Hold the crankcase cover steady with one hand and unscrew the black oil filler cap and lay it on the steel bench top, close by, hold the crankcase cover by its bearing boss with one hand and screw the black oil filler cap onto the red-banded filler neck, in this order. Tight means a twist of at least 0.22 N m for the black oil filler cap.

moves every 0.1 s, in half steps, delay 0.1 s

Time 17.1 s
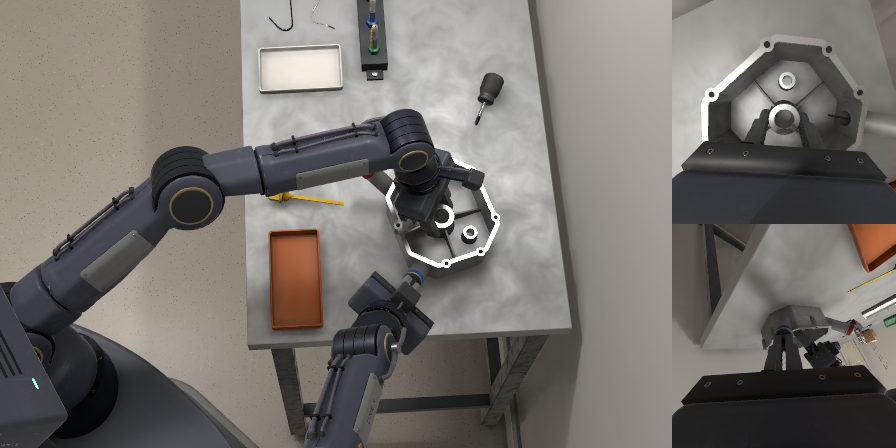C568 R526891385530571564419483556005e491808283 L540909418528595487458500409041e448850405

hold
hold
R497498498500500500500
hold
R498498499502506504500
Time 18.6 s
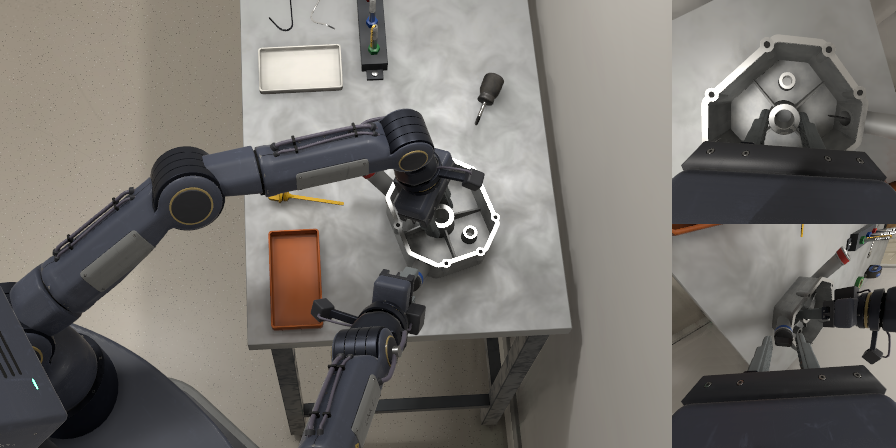C568 R526891385530570565518429569034e489807284 L540909418528595487458500409041e448851405

R497498501535580573500
R498498499535582573500
R497498498535580573500
R498498499535578573500
R497500501534580575500
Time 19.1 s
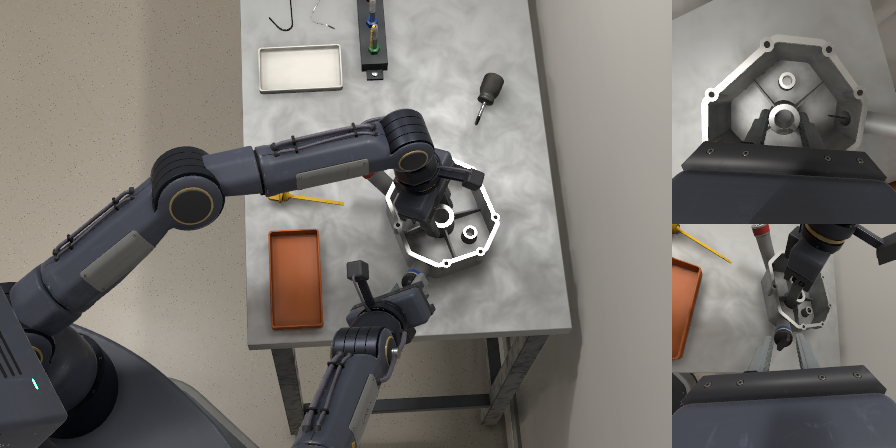C568 R526891385530570564588454509034e487806285 L540909418528595487458500409041e448851405

R497498501535580573500
R497498501533580572500
R498498499535580573500
R498500499535580573500
R496498500535580573500
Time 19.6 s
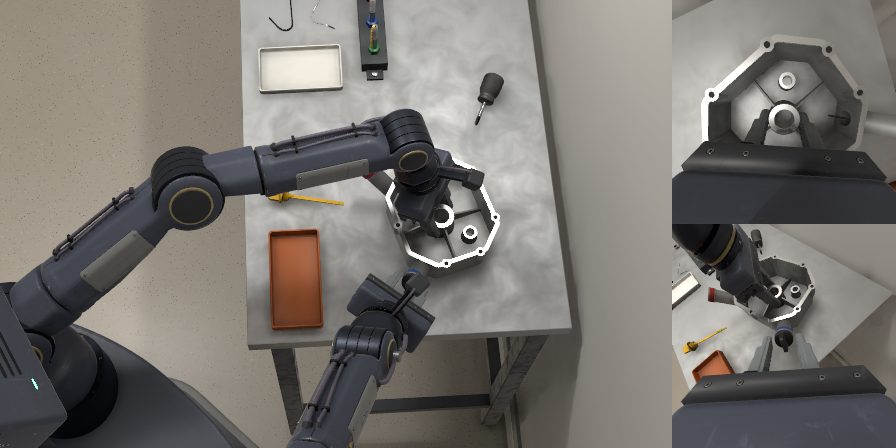C568 R526891385530570564578521441034e486806287 L540909418528595487458500409041e448851405

R496498500534580575500
R497498501534580575500
R498498499533580572500
R497498501535580573500
R497498501535582573500
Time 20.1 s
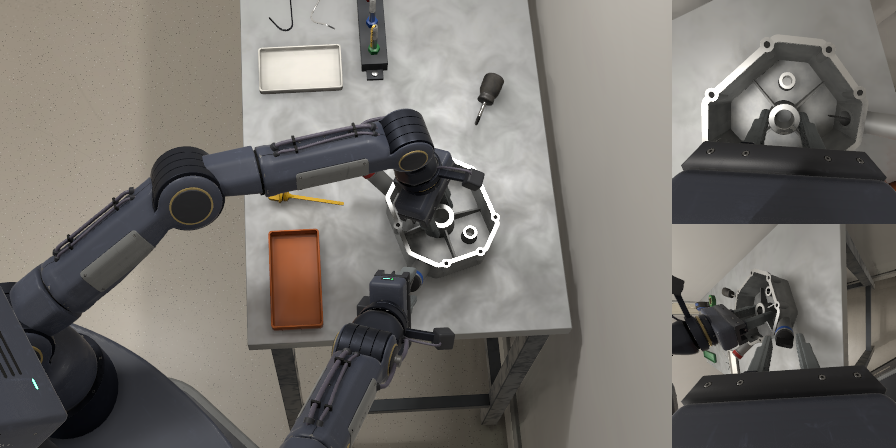C568 R526891385530571564495568427034e484805288 L540909418528595487458500409041e448851405

R498500499534580570500
R497498501535580573500
R498500499535578573500
R498498499533578572500e499498506
R496498500531576568467
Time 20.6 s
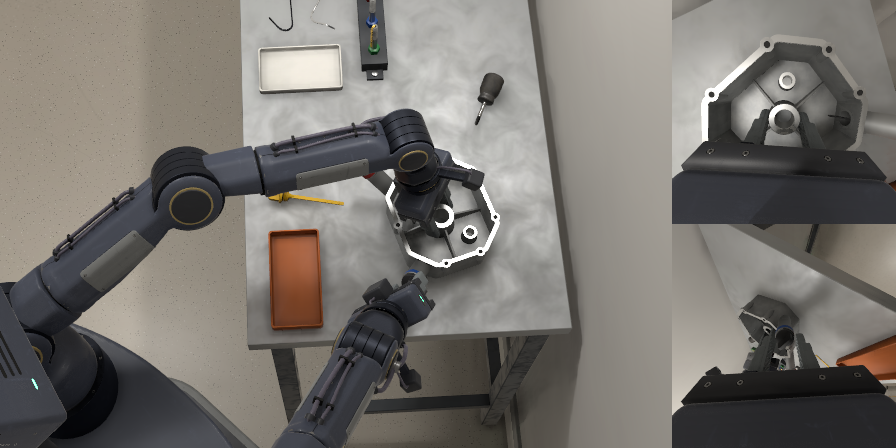C568 R526891385530570565416552482034e482804289 L540909418528595487458500409041e448851405

R497498501521552546500
R497498501511524521500
R498498499504508505500
hold
R497498498500500500500
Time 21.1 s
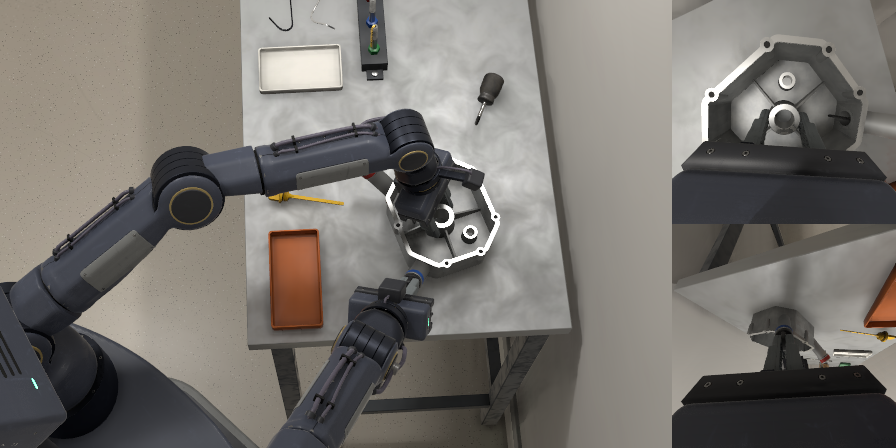C568 R526891385530570564405519523005e481803290 L540909418528595487458500409041e448850405

hold
hold
hold
R497498498487468471500e499500502
R497498498473436441500
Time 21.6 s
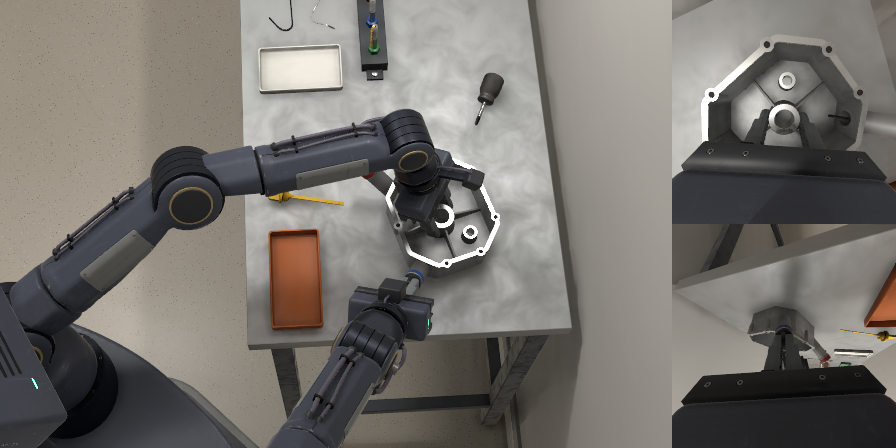C568 R526891385530570564405519523004e481803290 L540909418528595487458500409041e448850405

R497498498465420427500
R497498498465418427500
R498498499465418427500
R498498499466420425500
R497496501466422425500
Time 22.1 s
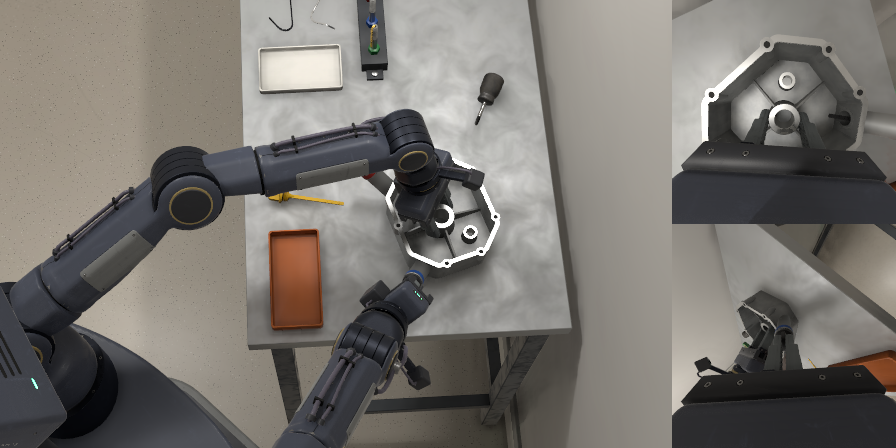C568 R526891385529570565438566457004e483804289 L540909418528595487459500409041e448850405

R497496501465422427500
R498496499464420424500
R499496497466420425500
R498496499466420425500
R500496500466420425500
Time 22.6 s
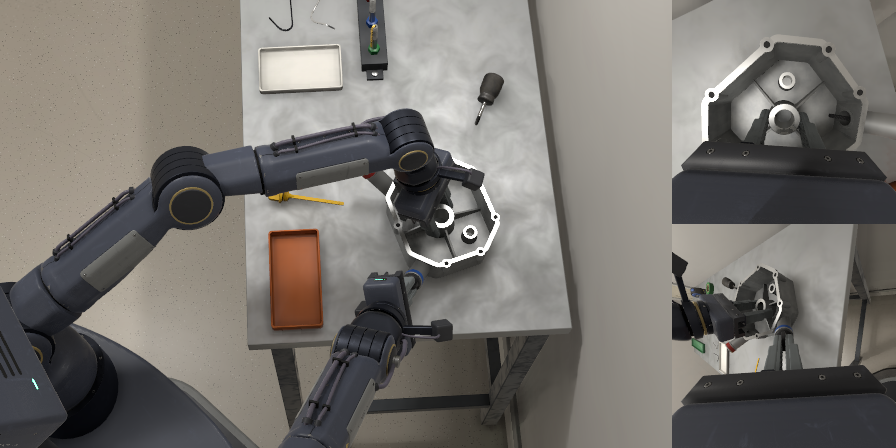C568 R526892385530570565529558424004e484805288 L540909418528595487458500409041e448850405

R500496500464418424500
R500494500466420425500
R498494499466420425500
R498494499466420425500
R498496499466418425500
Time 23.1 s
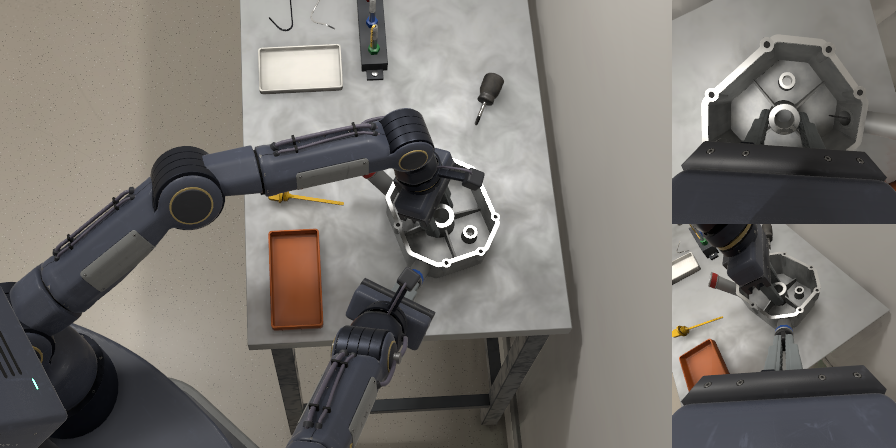C568 R526891385530571564592496462004e486806286 L540909418528595487458500409041e448850405

R498496499467418423500
R498496499468420426500
R497494501468420426500
R497496501468420426500
R497496501466418425500
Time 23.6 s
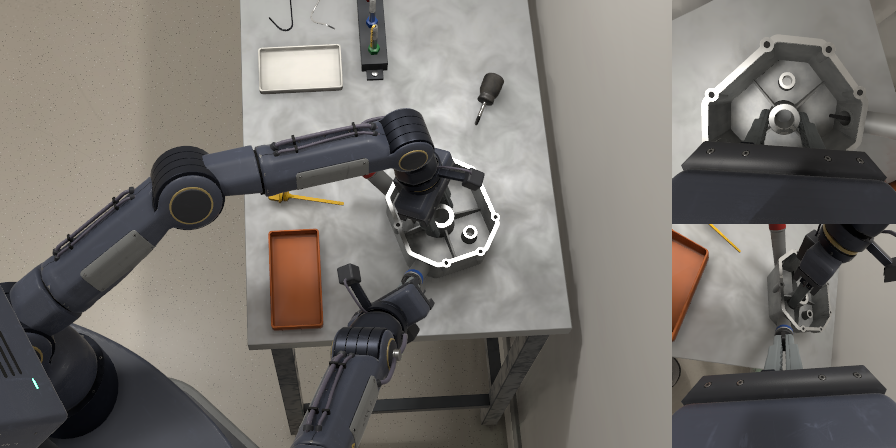C568 R526891385530571564570438536004e487806285 L540909418528595487458500409041e448850405

R496496500466418425500
R496496500467420428500
R496496500468420426500
R497496498466418425500
R497498498466418425500
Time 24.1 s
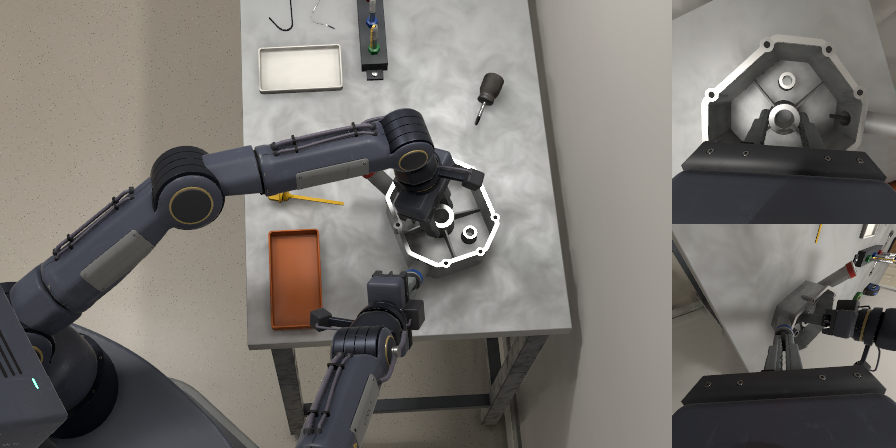C568 R526891385530571564482439577005e489807284 L540909418528595487458500409041e448850405

R498496499467420428500
R497498498467420428500
R497498498469424432529e514508492
R496498500479450454500
R498498499493480481500
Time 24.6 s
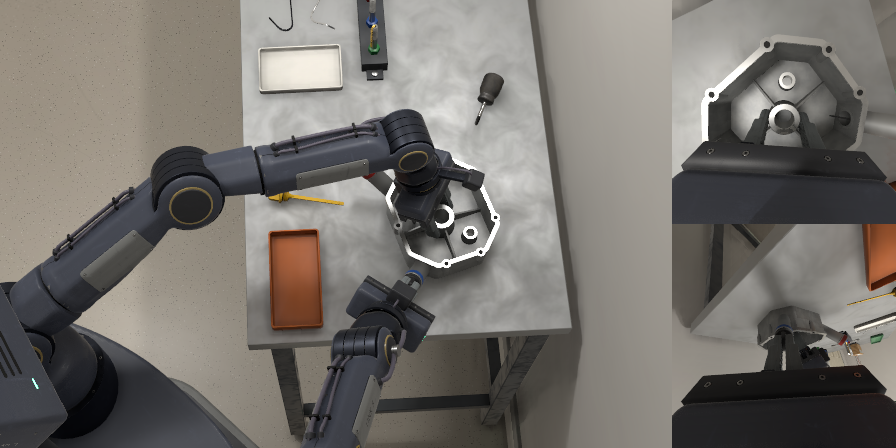C568 R526891385530571564411496545005e491808283 L540909418528595487458500409041e448850405

hold
R498498499
hold
R497498501501506506500
R498498499514534530500
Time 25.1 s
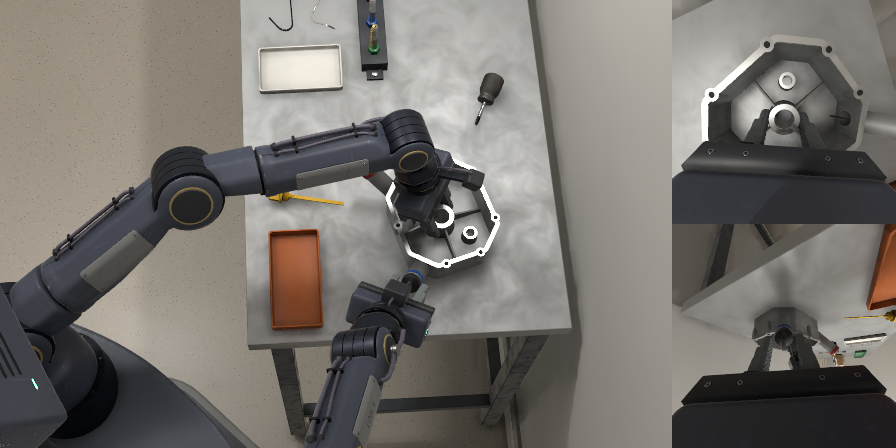C568 R526891385530570565407505537033e491808282 L540909418528595487458500409041e448850405

R498498499526562556500
R497498498535578573500
R497498501536584576500
R497498501535582573500
R497498501535582573500
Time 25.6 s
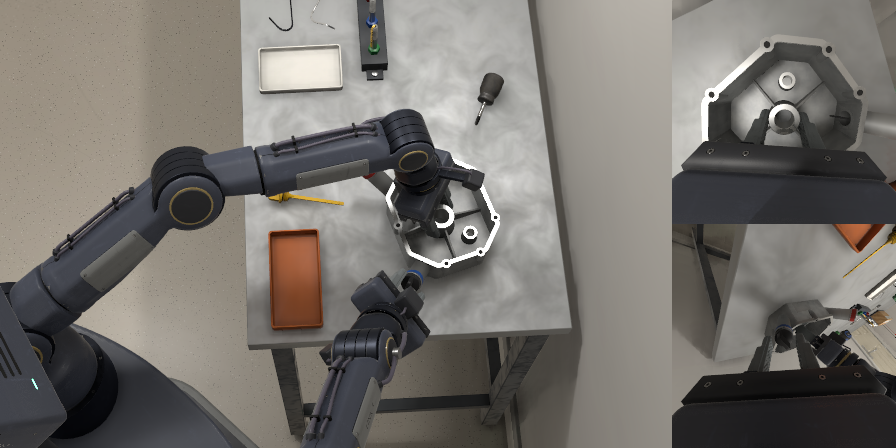C568 R526891384530570565446456572034e490807283 L540909418528595487458500409041e448850405

R498498499536582576500
R498498499536582576500
R498498499536582576500
R496498500536582576500
R497498501536584576500
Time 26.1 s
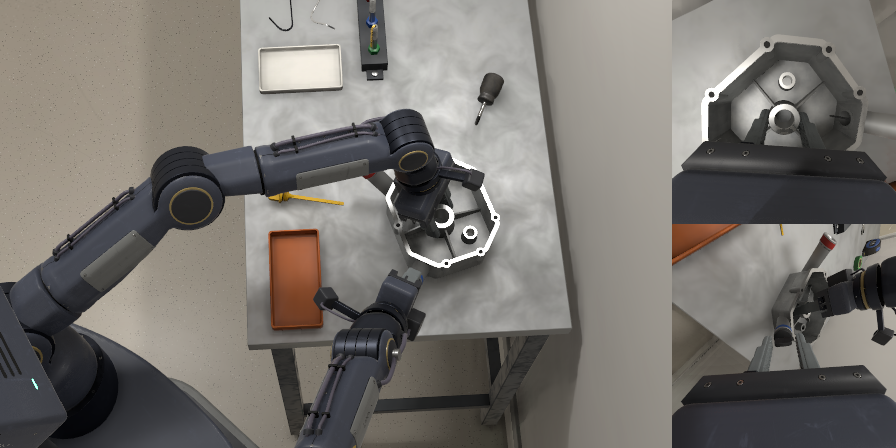C568 R526891385530570565539429559034e488807284 L540909418528595487458500409041e448850405

R497498501536584576500
R497498501535580573500
R498498499533578572467
R498498499522552549500
R498498499510524522500
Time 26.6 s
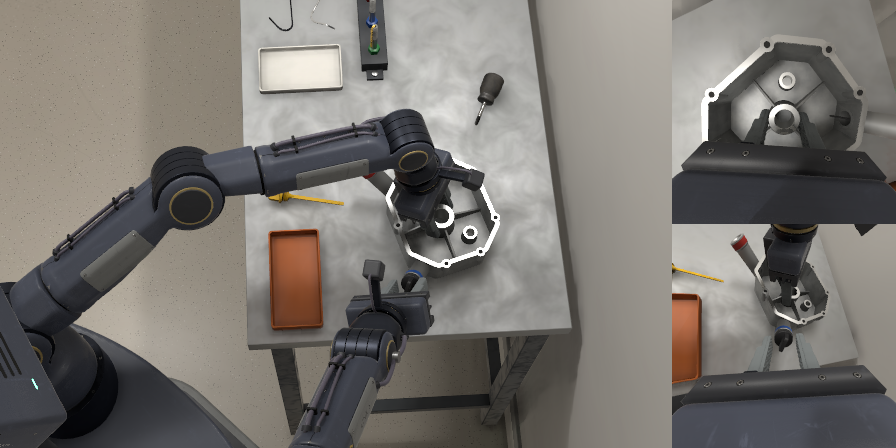C568 R526891385530570565595470488034e486806285 L540909418528595487458500409041e448850405

hold
hold
R497498501
hold
hold
